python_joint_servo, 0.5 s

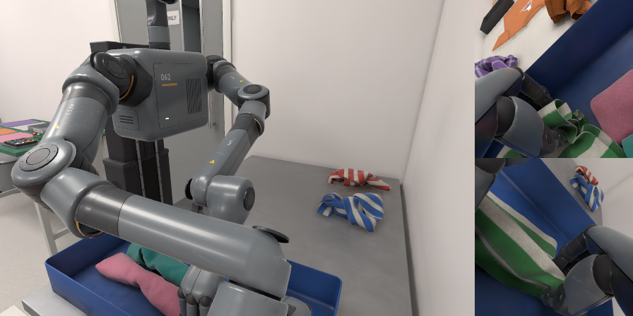R joints 34 52 -30 67 103 -77 -94, 589 -327 838, 14 10 -99, -5 99 9, 7, tips 17 36 123, 25 59 124, 6 59 124, -14 58 121. L joints 82 -11 -96 57 82 -30 -2, 445 -339 840, 8 0 -100, -2 100 0, 6, tips 17 -36 123, 25 -59 124, 6 -59 124, -14 -58 121. Torso joints 690. Base. Camera 671 -608 1260, -48 82 -32, 86 50 0
right.servo_j([0.598, 0.911, -0.515, 1.175, 1.801, -1.346, -1.643])
right.gripper.move(0.007)
right.move_thumb(0.017, 0.036, 0.123)
right.move_index(0.025, 0.059, 0.124)
right.move_middle(0.006, 0.059, 0.124)
right.move_ring(-0.014, 0.058, 0.121)
left.servo_j([1.430, -0.193, -1.682, 0.997, 1.438, -0.518, -0.027])
left.gripper.move(0.006)
left.move_thumb(0.017, -0.036, 0.123)
left.move_index(0.025, -0.059, 0.124)
left.move_middle(0.006, -0.059, 0.124)
left.move_ring(-0.014, -0.058, 0.121)
torso.move(0.690)
base.move(0.000, 0.000, 0.000)

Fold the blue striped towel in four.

right.servo_j([0.601, 0.911, -0.522, 1.177, 1.792, -1.345, -1.636])
right.gripper.move(0.026)
right.move_thumb(0.017, 0.026, 0.124)
right.move_index(0.025, 0.067, 0.124)
right.move_middle(0.006, 0.067, 0.124)
right.move_ring(-0.014, 0.067, 0.121)
left.servo_j([1.415, -0.200, -1.666, 0.983, 1.423, -0.530, -0.038])
left.gripper.move(0.025)
left.move_thumb(0.017, -0.027, 0.124)
left.move_index(0.025, -0.066, 0.125)
left.move_middle(0.006, -0.066, 0.125)
left.move_ring(-0.014, -0.066, 0.121)
